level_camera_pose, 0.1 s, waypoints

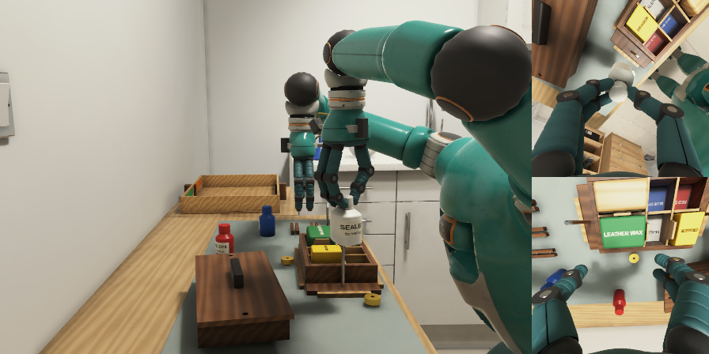R 77 219 1002, 0 100 0, -2 0 -100, 94, tips 0 -56 145, 12 55 146, -12 55 146. L 132 167 766, 1 100 0, 83 -1 56, 16, tips 0 16 145, 12 -17 146, -12 -17 146. Base. Camera 1197, 0 17 99, 100 2 0
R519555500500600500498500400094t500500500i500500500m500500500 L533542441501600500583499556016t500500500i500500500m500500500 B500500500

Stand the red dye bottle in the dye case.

R488558504499600499498499400094t500499500 L530539465500600500525500597002t500485494i500512496m500512496
